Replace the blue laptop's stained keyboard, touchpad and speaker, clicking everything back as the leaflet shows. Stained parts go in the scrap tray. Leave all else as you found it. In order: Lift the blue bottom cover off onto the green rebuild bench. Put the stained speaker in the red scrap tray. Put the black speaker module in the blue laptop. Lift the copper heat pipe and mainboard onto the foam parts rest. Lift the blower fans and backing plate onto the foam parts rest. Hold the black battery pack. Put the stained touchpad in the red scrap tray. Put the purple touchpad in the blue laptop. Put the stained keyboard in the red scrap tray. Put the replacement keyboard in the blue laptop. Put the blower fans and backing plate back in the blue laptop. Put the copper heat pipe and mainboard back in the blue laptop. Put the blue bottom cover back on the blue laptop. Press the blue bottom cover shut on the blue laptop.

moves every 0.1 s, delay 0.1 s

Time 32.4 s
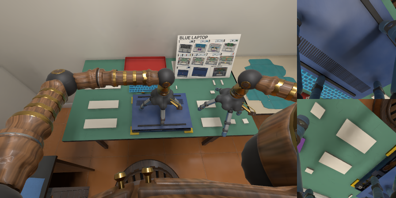C558 R600680342500600500401500515195t500391679i646500657m500609679r355500658e664577266 L516686350500600500502500400176t500599679i621500675m500403679r379500675e413608338 E490558

R496499498500508500500t500513500m500494500 L490499505
R492500496500519500500m500488500 L477499513e483495498
R489500496500525500500t500509499m500488500 L465499521e473494495
R489500496500526499500t500505499m500489500 L457499526e468493493
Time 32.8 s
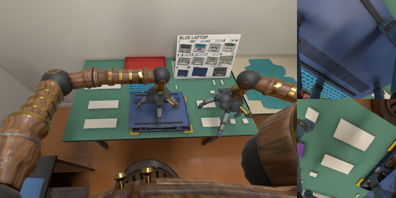C558 R597681341500600500408499538174t500404679i647500657m500598679r354500658e664582265 L508686356500600500502500400176t500599679i621500675m500403679r379500675e405607337 E490558

R489500496500525499500t500505500m500488500 L453500527e467492492
R488500496500525500500t500505500m500488500 L452500528e469492491
R489500496500526500500t500506500m500488500 L453500529e472493490
R490500495500526500500t500507500m500488500 L453499529500499501500e474493490
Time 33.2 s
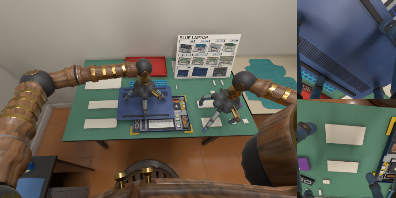C558 R594681340500600500426500567156t500410679i647500657m500585679r354500658e663588265 L491687368500600500501500400176t500599679i621500675m500403679r379500675e394605334 E490558

R489501495500525500500t500508500m500488500 L453500528e476493491
R489500495500525500500t500508500m500488500 L453500529e478493491
R489500496500526500500t500508500m500488500 L453499529e480493491
R489500496500526500500t500508500m500488500e495513504 L452498529e482493492
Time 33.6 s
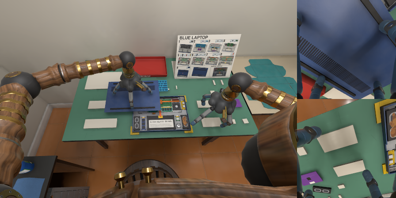C558 R589681338500600500458500591132t500420679i647500657m500571679r354500658e661597263 L470687381500600500502500400176t500599679i621500675m500403679r379500675e383602329 E490558

R489500496500525500500t500508500m500488500e499500510 L452500528e484494493
R489500496500525500500t500508500m500488500e498503509 L453500528e487494494
R492500497500518500500t500510500m500489500 L453500529e490494495
Rt500512500m500495500 L452499529e492493497
